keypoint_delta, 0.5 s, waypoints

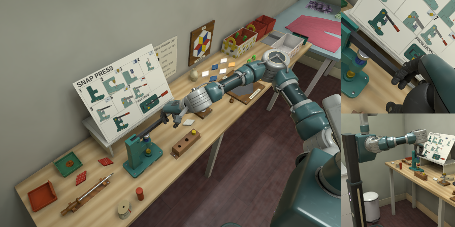R 5 724 591, -3 100 1, -80 -3 60, 29, tips 15 25 124, 23 69 126, 7 69 126, -10 41 65, -22 40 58. Base. Camera 1771, 1 75 67, 100 -1 0

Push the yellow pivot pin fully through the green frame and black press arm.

R607588561514499505496501493t500500500i500500500m500500500r500500501l501499502 B500500500
